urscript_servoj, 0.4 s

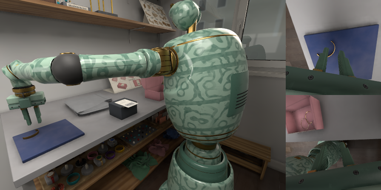R joints 128 101 -95 124 150 -109 48, 375 -382 188, 14 41 -90, 26 -89 -36, 30. L joints 94 90 -84 68 125 -103 1, 401 684 67, 1 -2 -100, -17 -99 1, 24. Torso joints 202. Base. Camera -297 627 338, 76 -58 -30, -61 -79 -2
servoj([2.2409, 1.7637, -1.6519, 2.1657, 2.6200, -1.8968, 0.8434]) # right
rq_move(184) # right
servoj([1.6381, 1.5644, -1.4590, 1.1851, 2.1806, -1.7993, 0.0117]) # left
rq_move(198) # left
set_torso([0.202])
set_base([0.000, 0.000, 0.0000])

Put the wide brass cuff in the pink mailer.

servoj([1.5932, 1.5858, -1.4881, 1.2248, 2.1561, -1.7004, -0.0161]) # left
set_base([0.000, 0.000, -0.0001])
